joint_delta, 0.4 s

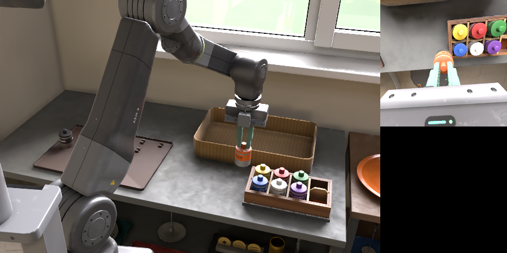R joints 30 42 77 0 61 -20, 494 -329 191, 0 0 -100, -18 -98 0, 14. Torso joints 479. Base. Camera -540 -289 858, 85 9 -51, 11 -99 0

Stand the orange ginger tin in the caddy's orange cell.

R592556395497548409486 B500500500
